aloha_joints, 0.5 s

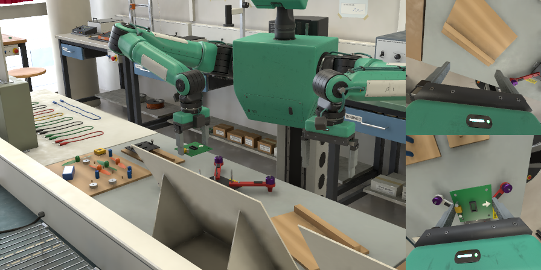R joints 112 30 -111 114 -76 75 3, 497 -88 112, -1 -1 -100, -97 25 0, 87. L joints 105 63 -97 102 98 -96 -143, 565 384 171, 0 0 -100, -3 -100 0, 110. Torso joints 593. Base. Camera 1688 825 680, -76 -56 -33, -58 81 -4
[1.838, 1.104, -1.685, 1.785, 1.708, -1.667, -2.496, 1.00, 1.949, 0.526, -1.931, 1.986, -1.328, 1.302, 0.053, 0.79, 0.593, 0.000, 0.000, 0.000]

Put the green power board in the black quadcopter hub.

[1.837, 1.104, -1.685, 1.789, 1.708, -1.666, -2.492, 1.00, 1.886, 0.271, -1.893, 1.746, -1.305, 1.293, 0.075, 0.70, 0.594, 0.000, 0.000, 0.000]
